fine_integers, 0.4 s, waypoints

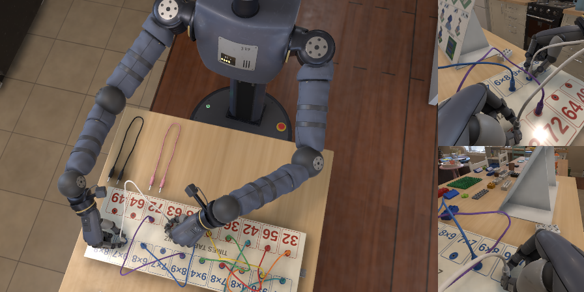R 743 -159 60, -8 58 -81, 99 16 1, 0, tips 14 36 125, 16 58 126, 7 45 63, -10 43 56, -22 42 51. L 656 -36 61, -20 -55 -81, -95 31 2, 0, tips 15 -36 124, 19 -56 126, 7 -45 64, -10 -43 57, -22 -42 51. Base. Camera 842 189 1291, -35 -13 -93, -31 95 -1
74261,-15922,6045,-16946,-19884,-5611,13,1350,3592,12459,1601,5756,12609,685,4454,6314,-980,4288,5587,-2204,4206,5089,65580,-3575,6065,15242,-20876,4711,6,1459,-3565,12434,1852,-5644,12621,658,-4497,6374,-976,-4250,5676,-2194,-4154,5130,0,0,0

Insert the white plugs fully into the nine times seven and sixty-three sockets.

74261,-15922,6045,-16965,-19861,-5529,830,1434,2963,12467,1623,6420,12623,677,4413,6469,-981,4288,5687,-2174,4210,5095,65451,-3827,6065,15224,-20887,4750,827,1543,-3006,12416,1462,-6450,12546,661,-4227,7295,-967,-4068,6590,-2147,-3885,5880,-4,-2,1
